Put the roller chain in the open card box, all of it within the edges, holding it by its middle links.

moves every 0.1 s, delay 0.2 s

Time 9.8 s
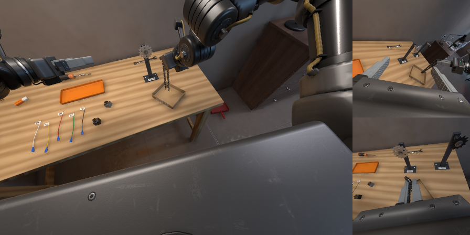C562 R489582361458565563583500556006e568512341 L420565341548537580587469462110e347572252

hold
hold
hold
hold
hold
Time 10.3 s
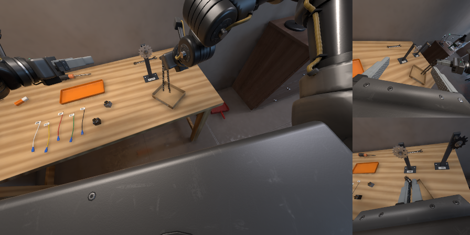C562 R489582361458564564583500555006e568512341 L420565341548537580587469462110e347572252

hold
hold
hold
hold
hold
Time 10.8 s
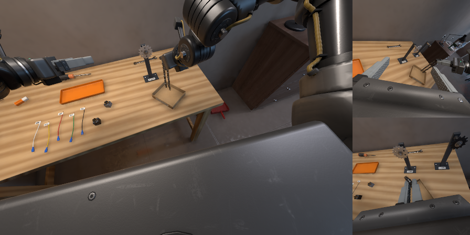C562 R489582361458564564583500555006e568512341 L420565341548537580587469462110e347572251

hold
hold
hold
hold
hold
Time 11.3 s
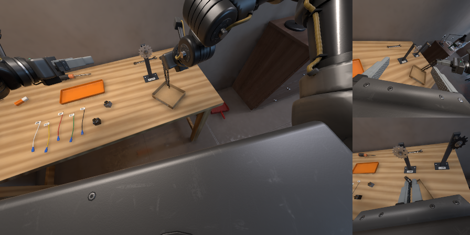C562 R489582361458564564583500555006e568512341 L420565341548537580587469462110e347572252

hold
hold
hold
hold
hold
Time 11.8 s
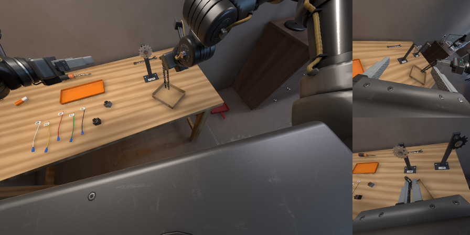C562 R489582361458564564583500555006e568512341 L420565341548537580587469462110e347572252

hold
hold
hold
hold
hold
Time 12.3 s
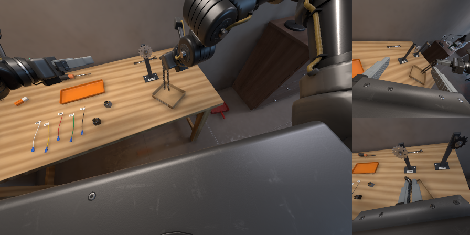C562 R489582361458564564583500555006e568512341 L420565341548537580587469462110e347572252

hold
hold
hold
hold
hold
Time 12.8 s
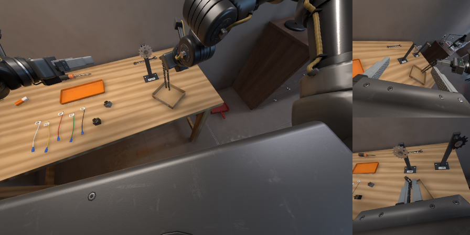C562 R489582361458564564583500555006e568512341 L420565341548537580587469462110e347572252

hold
hold
hold
hold
hold
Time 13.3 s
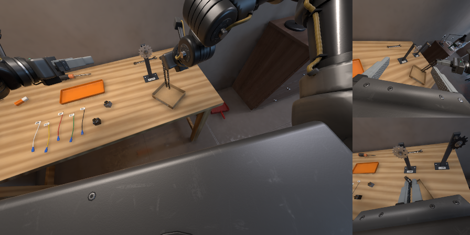C562 R489582361458564564583500555006e568512341 L420565341548537580587469462110e347572252

hold
hold
hold
hold
hold
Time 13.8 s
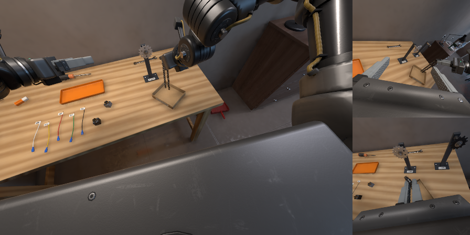C562 R489582361458564564583500555006e568512341 L420565341548537580587469462110e347572252

hold
hold
R500506500
R500513500499500500500
R500524500
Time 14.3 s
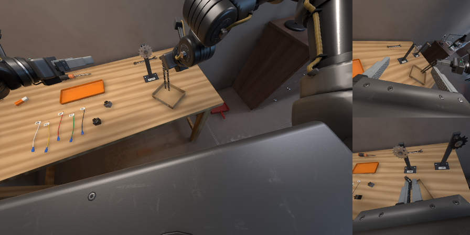C562 R489582361458564564583500555006e568512341 L420565341548537580587469462110e347572252

R501531500499500499500
R501535500499500499500e493525508
R500536499e494526508
R500536499499500499500
R501536499
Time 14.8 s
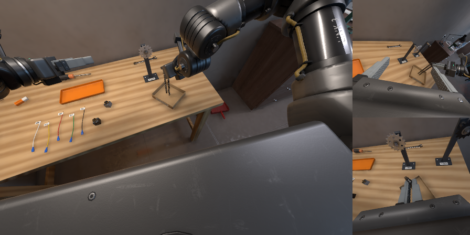C562 R489594361458566563583500555006e566521345 L420565341548537580587469462110e347572251

R501537499499500499500
R501536499
R501536499498500499500
R501535499
R500535499e507533502
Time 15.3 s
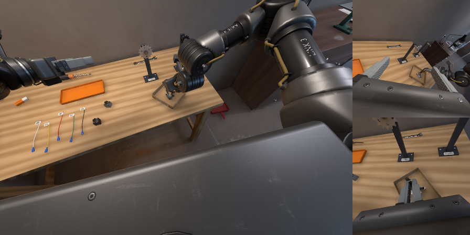C562 R489613361459567562583500555006e565538348 L420565341548537580587469462110e347572251

R500534499499500500500e507531499
R501527499e508524499
R501518499
R501508499
hold
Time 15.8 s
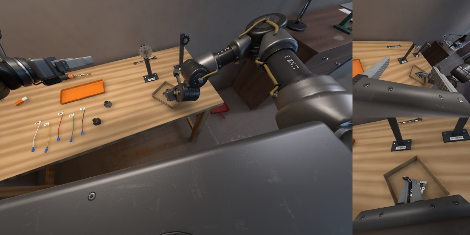C562 R489630360460569560583500555006e568554348 L420565341548537580587469462110e347572251

hold
R501502500499500499500
R501502500
hold
hold
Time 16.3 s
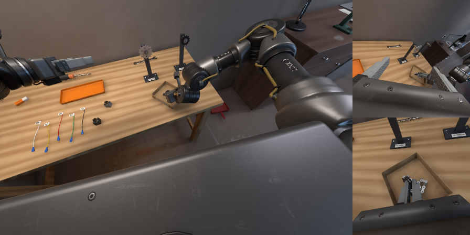C562 R489632360460569560583500555006e569556348 L420565341548537580587469462110e347572252

R501502500499500500540
R501502500499500500540
R501501501500500499540
hold
R500499500500500500500
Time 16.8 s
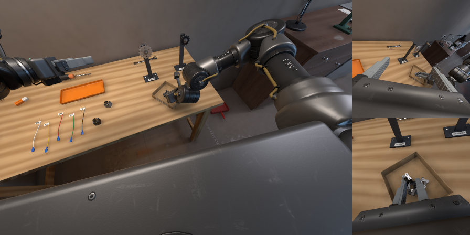C562 R489633360460570560583501555031e569556348 L420565341548537580587469462110e347572251

hold
hold
R501497498
R503494495
R506486490
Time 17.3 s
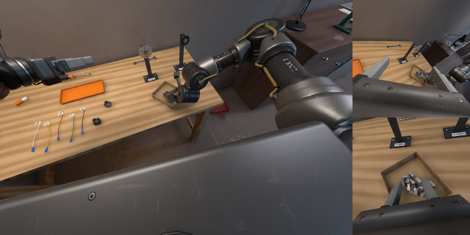C562 R489632360460570560583500555049e569556348 L420565341548537580587469462110e347572251

R510479485500500500508
R510470484
R509463485500500500520
R507456489e479440495
R506452492500500499512e481428489
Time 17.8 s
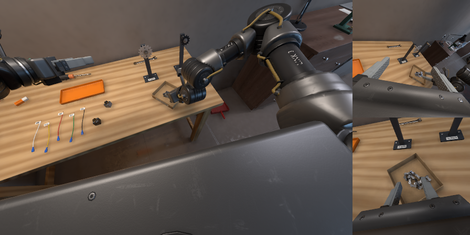C562 R493622354459569560583501556058e566547349 L420565341548537580587469462110e347572251

R505454495e489435486
R504461495500501499503
R504472496
R502481498
R501491499
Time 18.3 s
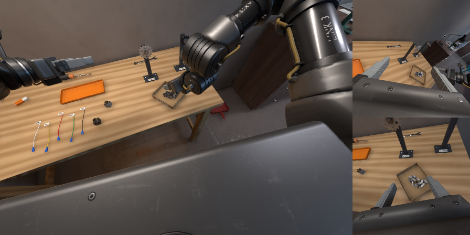C562 R496601351460569560583500555080e560519344 L420565341548537580587469462110e347572252

hold
R500500500
hold
hold
hold
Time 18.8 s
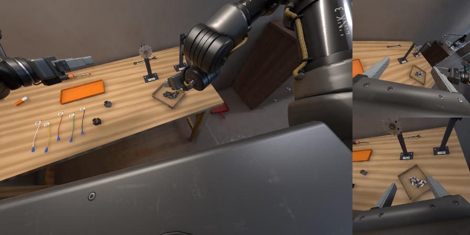C562 R496598350460570560583500555080e560513342 L420565341548537580587469462110e347572251

hold
hold
hold
hold
hold
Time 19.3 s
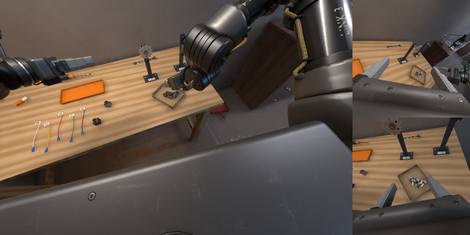C562 R496598350460570560583500555080e560513342 L420565341548537580587469462110e347572251

done
